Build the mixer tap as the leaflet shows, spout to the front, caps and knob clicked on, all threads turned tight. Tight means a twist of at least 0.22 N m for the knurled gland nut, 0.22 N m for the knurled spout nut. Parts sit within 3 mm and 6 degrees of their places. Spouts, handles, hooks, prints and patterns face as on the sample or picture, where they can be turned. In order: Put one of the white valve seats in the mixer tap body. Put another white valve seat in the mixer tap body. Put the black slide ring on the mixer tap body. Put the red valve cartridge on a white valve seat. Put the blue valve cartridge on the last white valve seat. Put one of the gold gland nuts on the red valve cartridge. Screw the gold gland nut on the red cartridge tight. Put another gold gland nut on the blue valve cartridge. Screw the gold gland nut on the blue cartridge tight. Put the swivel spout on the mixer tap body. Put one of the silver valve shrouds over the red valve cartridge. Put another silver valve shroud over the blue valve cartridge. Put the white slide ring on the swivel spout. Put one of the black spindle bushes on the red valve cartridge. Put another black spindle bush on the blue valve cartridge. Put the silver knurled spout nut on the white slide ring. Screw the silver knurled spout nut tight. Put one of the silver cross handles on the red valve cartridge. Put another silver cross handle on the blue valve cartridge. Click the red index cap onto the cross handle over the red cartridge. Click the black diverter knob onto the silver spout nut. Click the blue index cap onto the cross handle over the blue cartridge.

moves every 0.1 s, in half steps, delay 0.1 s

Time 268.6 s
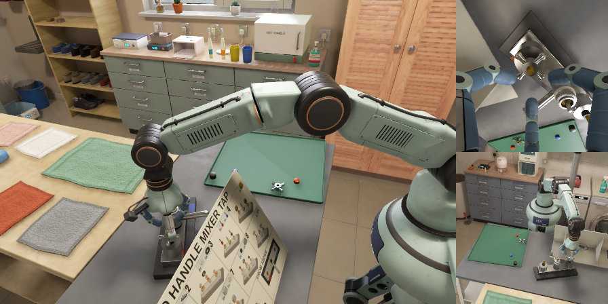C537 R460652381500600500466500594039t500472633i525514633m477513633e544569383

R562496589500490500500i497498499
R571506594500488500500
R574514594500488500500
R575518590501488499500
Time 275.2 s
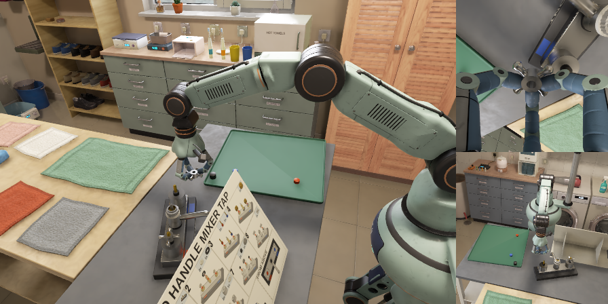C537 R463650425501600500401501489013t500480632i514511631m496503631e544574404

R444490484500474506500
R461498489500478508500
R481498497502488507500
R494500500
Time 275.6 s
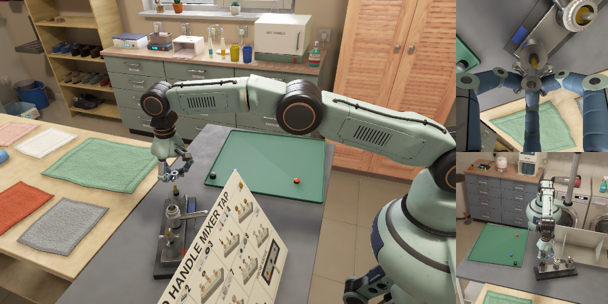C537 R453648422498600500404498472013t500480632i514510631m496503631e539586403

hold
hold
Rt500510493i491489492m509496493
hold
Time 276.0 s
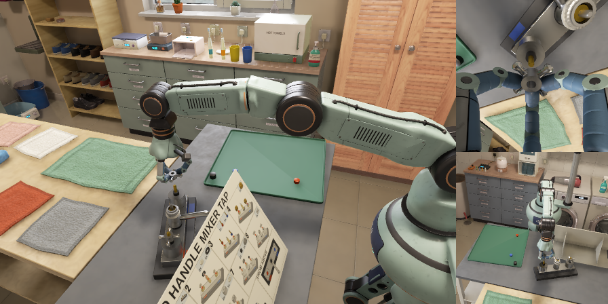C537 R452648422497600501404497471012t500480632i515510631m496502631e539586403

R499508501501496499500
R497520500504492496500
R497530500505490494500
R497532500505490494500
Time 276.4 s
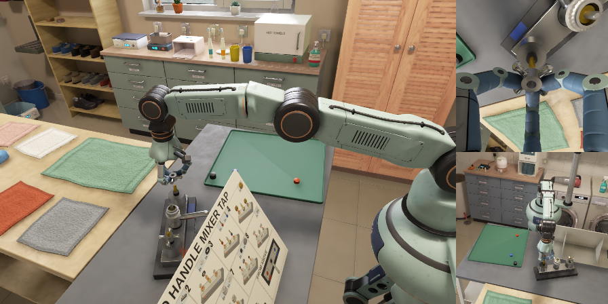C537 R451652422499600503406500466013t500480632i515510632m497503631e537593402

R499528499504492496500
R500524500
R500516500
R500512500i491488492m508496494
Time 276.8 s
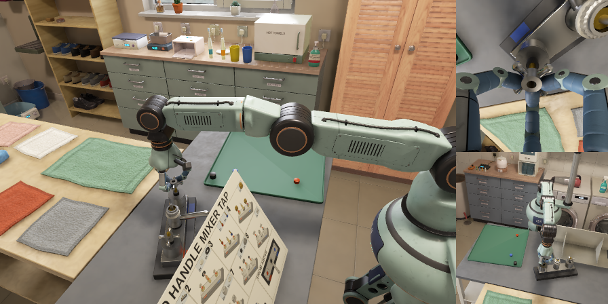C537 R451657422501600505407503463013t500480632i515510632m497503631e536600402

R500508500
R500504500
hold
hold
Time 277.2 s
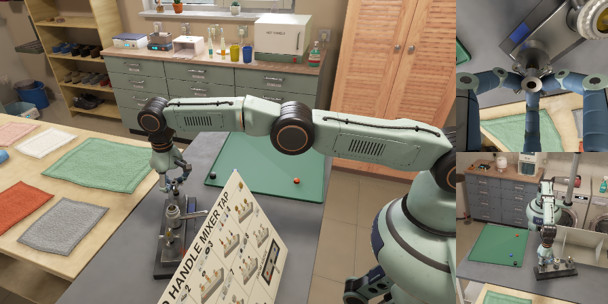C537 R451657422501600505407503463013t500480632i515510632m497503631e536599402

Rt500508496i493493495m505497496
Rt500502499i498497499m502499499
Rt500499500i501500500m499501500
Rt500496500i503501500m497502500
Rt500494500i505503500m494503500
Rt500493500i507503500m483509500
Rt500498501i505502501m485508501
Rt500503501i501499501m490505501
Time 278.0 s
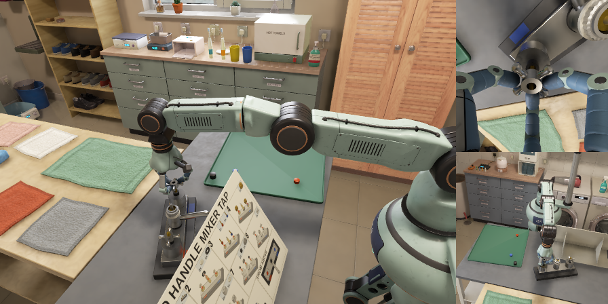C537 R451658422501600505407503463025t500474632i520513632m490507631e536599402

hold
hold
R500498500i499499500
R500488500
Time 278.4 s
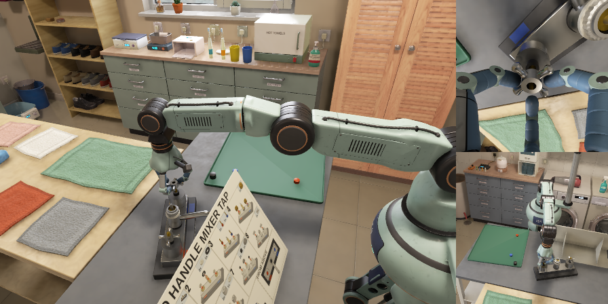C537 R451658422501600505407503463031t500477633i521512633m480511632e536599402

R500478500
R504474498497500500500
R508476494496500502500
R512484492493500502500
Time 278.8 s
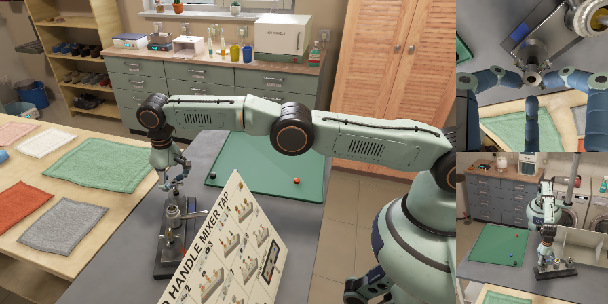C537 R452653422501600504407502463031t500477633i520512633m480511632e537593402

R514494491
R508500494497500500500
hold
hold
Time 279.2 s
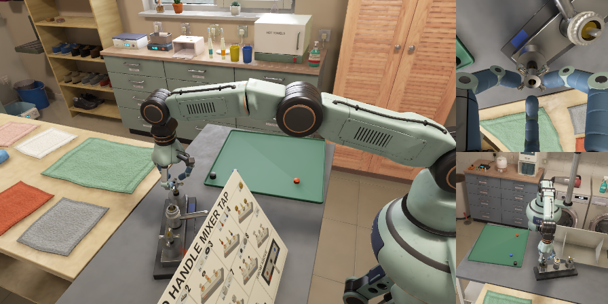C537 R454652420500600501407500462031t500477633i520512633m480511632e539586402

Rt500501500i499500500m500500501
Rt500505500i496498500m504498501
hold
Rt500504500i496497500m505497500
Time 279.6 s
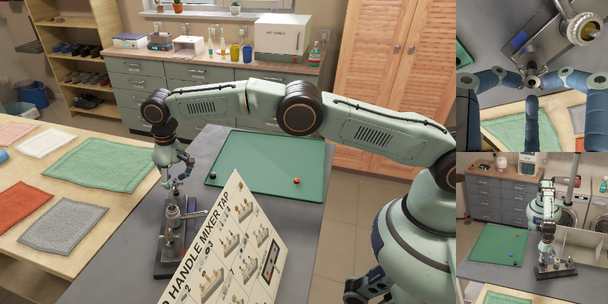C537 R454652420500600500407500462025t500480633i518510633m482510633e539586402

Rt500504500i496497500m505497500
Ri496498500
Rt500502498i495498497m505497497
Rt500509494i487493491m513493490
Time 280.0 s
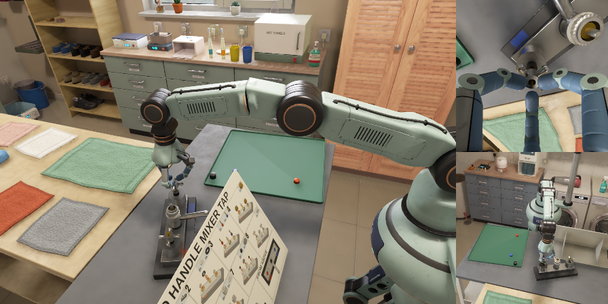C537 R454652420500600500407500462015t500484632i513508632m487507633e539586402

Rt500503498i496497497m505497497
R500506500t500506498i493496496m507496496
R500516500t500496504i505503505m494504505
R501526501
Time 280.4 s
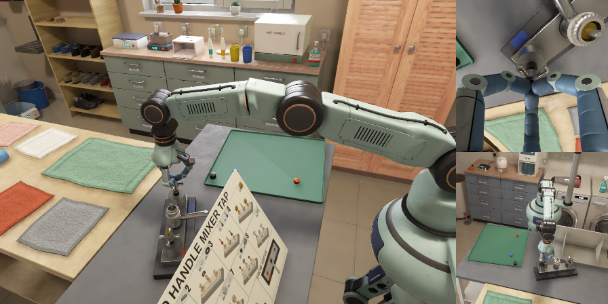C537 R454653420500600500407500462002t500489630i508504629m493503629e539586402

R499530501
R500534500499500499500t500496502i504503503m496503502
R500538500t500496503i505503503m495503503
R499530501t500496503i505503503
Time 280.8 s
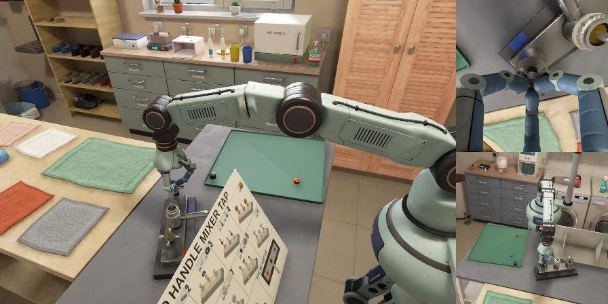C537 R454657420500600500407500462009t500487631i510506631m490506630e538587402

Rt500496503m495503503
Ri505503504m495503504
Rt500496504
Rt500493504i506504504m494503504
R500510500t500488504i511507504m489506504
R500506500t500486504i512508504m488507504
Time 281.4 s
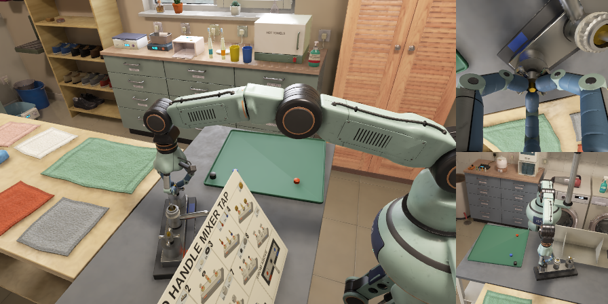C537 R454659420500600500407500462014t500485631i513507631m487508631e538588402

R500492500t500491502i512507504m488506504
R501468501t500499500i504503501m498501500
R523458507500504500500t500504498i499499499m503498498
R555464517500508500500i495497498m505497498
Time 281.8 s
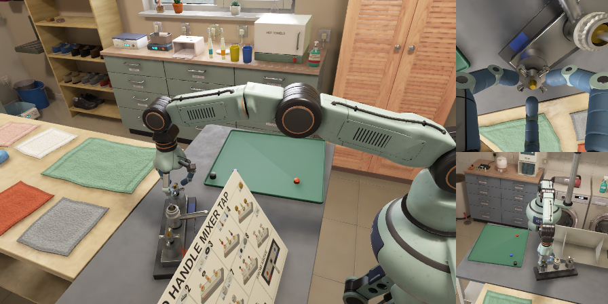C537 R454656420500600500407500462038t500474634i524514635m476513635e539587402

R585480528500512500500t500503499
R608496536500514500500i497498499
R621508539500516500500
R625518538499518499500
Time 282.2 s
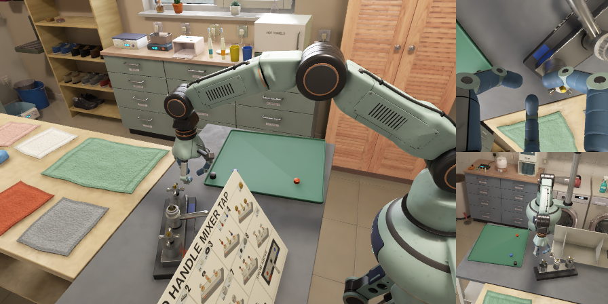C537 R474652427499600500404499471028t500479633i519511633m481511633e555556405

R624524536500518497500
R621526537500518497500
R619528538500520497500
R619530538500520497500
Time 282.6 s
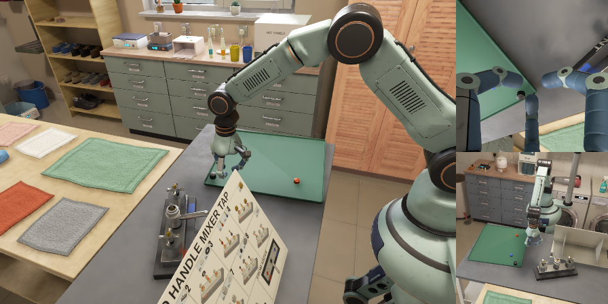C537 R498656434499600500401499483027t500479633i519511633m481511633e566546407

R619532538500520497500
R618534537500518497500
R615536537501518499500
R617536538501518499500
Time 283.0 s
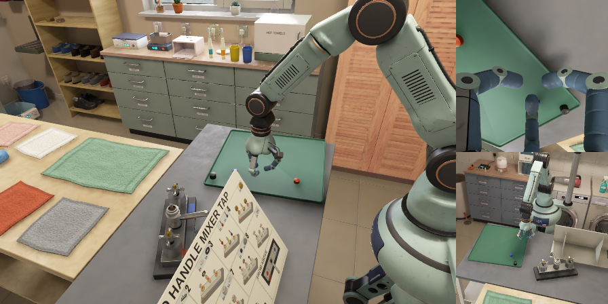C537 R527664443499600499400499500027t500479633i519511633m481511633e579538412

R611538536500518497500
R599538531500516497500
R575532525501514499500
R550526516501512499500
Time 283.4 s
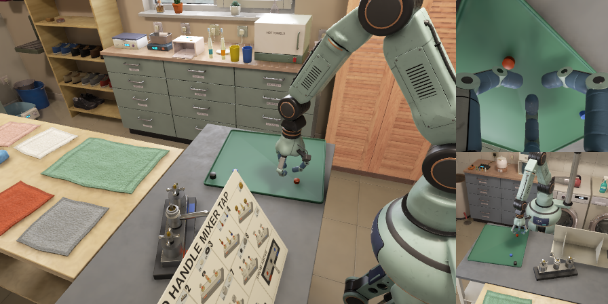C537 R549672449500600499401500511027t500479633i519511633m481511633e584537417

R527518509501508499500
R509508502500504500500
hold
R500500500
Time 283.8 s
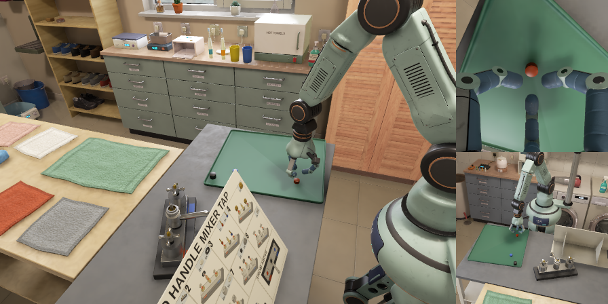C537 R556675451499600500402499518027t500479633i519511633m481511633e585537420

hold
R500508500
R500522500
R500536500501500499500
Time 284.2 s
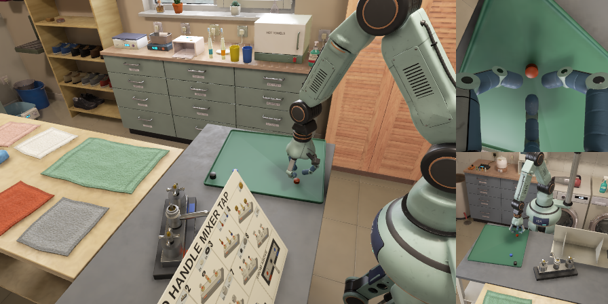C537 R556678451500600499402500518027t500479633i519511633m481511633e583539421

R500544500
R500538500
R500526500
R500514500
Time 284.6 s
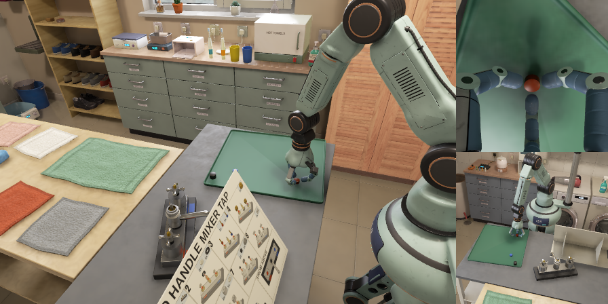C537 R556685451500600500402500518027t500479633i519511633m481511633e579544425

hold
R500500500
hold
Ri499499500m501499500
Rt500504500i495497500m505497500
hold
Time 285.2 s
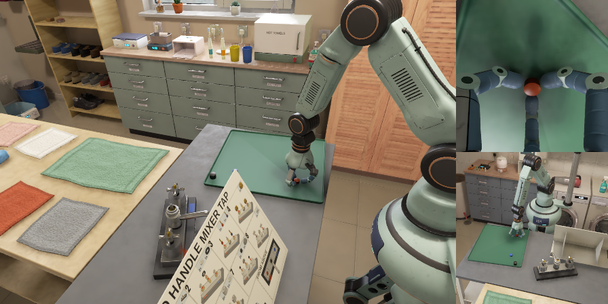C537 R556686451500600500402500518026t500479633i518511633m482510633e579544426

Rt500504500i495497500m505498500
Rt500504500i495497500m505497500
Rt500501499i497498498m504498498
Rt500504496i492496493m508495493
Rt500508494i488493490m512493490
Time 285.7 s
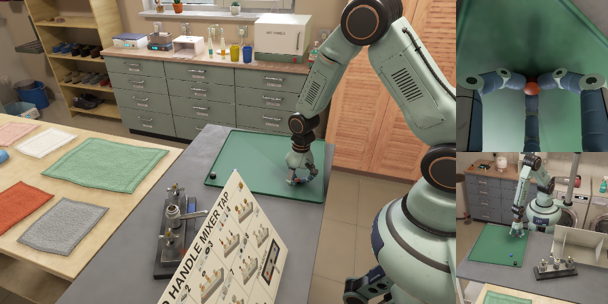C537 R556686451500600500402500518017t500483633i514508634m486508634e579544426

hold
R497488500t500508495
R491468498500498500500
R471448487500494500500
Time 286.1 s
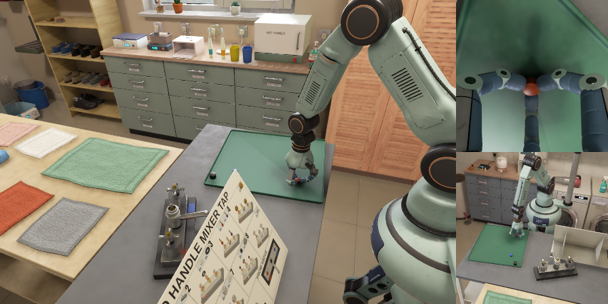C537 R555684451500600500402500518015t500483632i513507632m487507632e580542424

R445434474500492500500
R425430464500488500500
R414434457499486499500
R409436455497484500500
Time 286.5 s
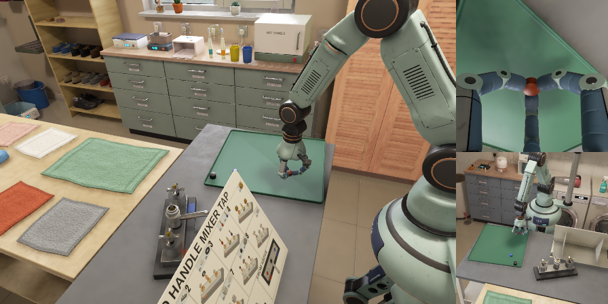C537 R545672446500600501401500512015t500483631i513507632m487507632e581537416

R407440451499484501500
R410444448499482501500
R410446445499482501500
R408446441500482500500
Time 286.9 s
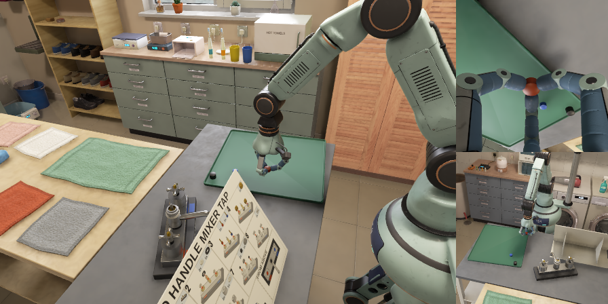C537 R524658436500600500400500499015t500483631i513507632m487507632e579535407

R408450438500480500500
R410454435499480501500
R412456434499480501500
R412460431499480501500
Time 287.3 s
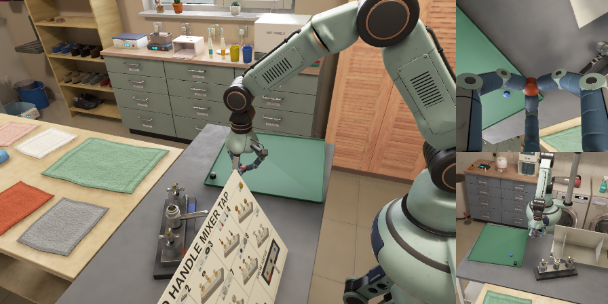C537 R502645421500600501402500483015t500483631i513507632m487507632e571539399

R413464426497480500500
R414466422499480501500
R415470418500480500500
R419478416500480500500
